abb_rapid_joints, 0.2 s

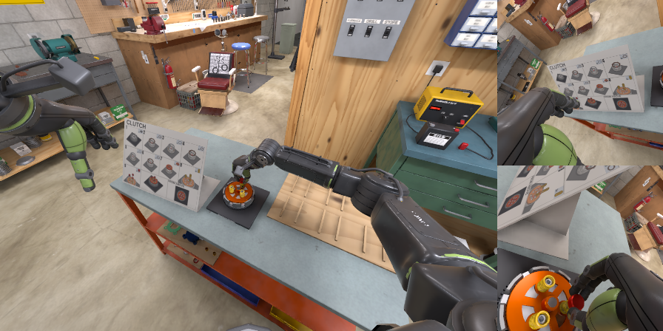R joints 64 31 -73 78 57 -52 17, 609 -108 113, 1 0 -100, 86 51 1, 14, tips 14 34 124, 25 62 125, 7 64 126, -10 40 61, -20 39 55. L joints 103 53 -66 122 81 -101 65, 425 193 426, 0 0 -100, -100 0 0, 96, tips 15 12 123, 21 -106 124, 4 -106 125, -13 -107 122, -28 -104 102. Torso joints 462. Base. Camera 107 -18 657, 72 -17 -68, -22 -97 0
T_ROB_R: MoveAbsJ [64.3,30.5,-72.5,77.7,56.9,-52.4,17.3], vmax, fine, tool0;
T_ROB_R: g_MoveTo 13.6;
T_ROB_R: Set_thumb [14.4,33.9,123.9];
T_ROB_R: Set_index [24.5,61.6,125.4];
T_ROB_R: Set_middle [6.8,63.5,125.7];
T_ROB_R: Set_ring [-9.5,39.9,61.5];
T_ROB_R: Set_little [-20.4,38.8,55.5];
T_ROB_L: MoveAbsJ [103.2,52.9,-65.6,122.0,80.7,-101.4,65.3], vmax, fine, tool0;
T_ROB_L: g_MoveTo 96.0;
T_ROB_L: Set_thumb [15.0,12.0,123.1];
T_ROB_L: Set_index [21.1,-105.6,124.2];
T_ROB_L: Set_middle [4.0,-106.2,125.3];
T_ROB_L: Set_ring [-12.6,-106.9,121.5];
T_ROB_L: Set_little [-28.2,-104.4,102.2];
Set_torso [462.0];
Set_base [0.0,0.0,0.0];

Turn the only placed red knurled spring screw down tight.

T_ROB_R: MoveAbsJ [62.7,27.9,-71.7,82.2,38.8,-63.7,48.1], vmax, fine, tool0;
T_ROB_R: g_MoveTo 0.0;
T_ROB_R: Set_thumb [16.0,51.1,117.8];
T_ROB_R: Set_index [22.4,51.2,122.0];
T_ROB_R: Set_middle [6.1,51.6,120.8];
T_ROB_R: Set_ring [-9.5,39.9,58.5];
T_ROB_R: Set_little [-19.8,38.8,54.2];
T_ROB_L: MoveAbsJ [103.3,53.0,-65.6,122.2,80.7,-101.5,65.4], vmax, fine, tool0;
Set_base [0.0,-0.1,0.0];
